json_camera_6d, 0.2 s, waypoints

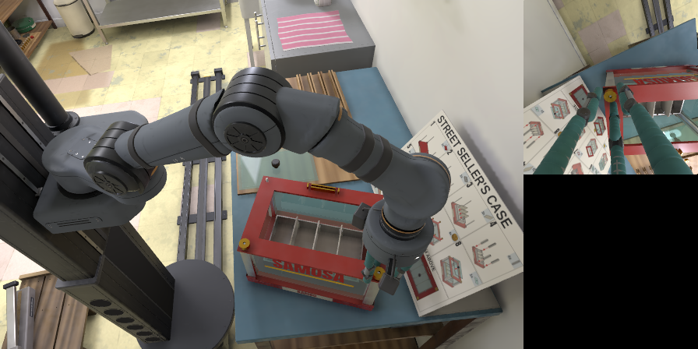R 237 198 681, 10 62 78, -92 36 -17, 35. Base. Camera 875, -10 -62 -77
{"arm": {"position": [0.237, 0.198, 0.681], "rotation": [0.385, 0.696, -0.606, -0.917, 0.359, -0.171], "gripper": 0.035}, "base": [0.000, 0.000, 0.000]}

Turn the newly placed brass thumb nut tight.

{"arm": {"position": [0.237, 0.198, 0.681], "rotation": [0.485, 0.652, -0.583, -0.869, 0.435, -0.237], "gripper": 0.000}, "base": [0.000, 0.000, 0.000]}
